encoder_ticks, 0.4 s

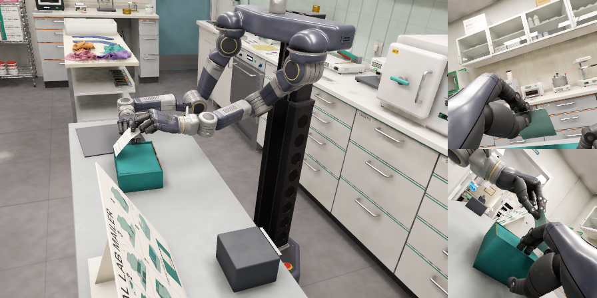R joints 33 28 -25 62 97 -83 -93, 534 -118 911, 24 70 -67, 19 64 74, 45, tips 15 17 125, 24 76 125, 6 78 125, -10 40 66, -21 39 59. L joints -91 47 101 97 59 -29 -83, 567 -25 1015, 74 -44 -50, -61 -13 -78, 0, tips 15 -41 123, 24 -49 125, 6 -54 123, -10 -43 56, -22 -42 51. Torso joints 610. Base. Camera 982 1011 1519, -54 -71 -46, -82 57 7
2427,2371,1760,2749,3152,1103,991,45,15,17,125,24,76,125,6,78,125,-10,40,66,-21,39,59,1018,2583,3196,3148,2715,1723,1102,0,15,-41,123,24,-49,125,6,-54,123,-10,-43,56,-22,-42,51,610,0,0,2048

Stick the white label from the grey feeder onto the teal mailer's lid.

2428,2371,1755,2736,3132,1108,994,30,15,17,125,23,71,124,5,50,116,-10,40,66,-21,39,59,974,2523,3233,3148,2799,1713,1073,0,19,-57,117,21,-41,122,5,-49,121,-10,-43,56,-22,-42,51,609,0,0,2048
